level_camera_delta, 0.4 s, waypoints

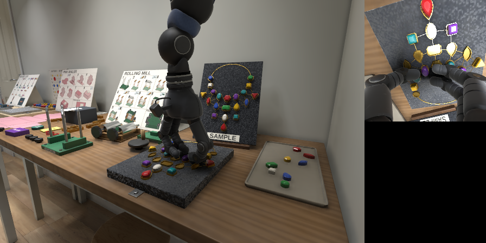R 9 198 451, 8 99 7, -66 0 75, 22, tips 0 -23 159, 15 24 160, -15 21 160. Base. Camera 228, 0 23 97, 100 1 0

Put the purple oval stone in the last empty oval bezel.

R495488506500499511499t500500500i500498501m500500500
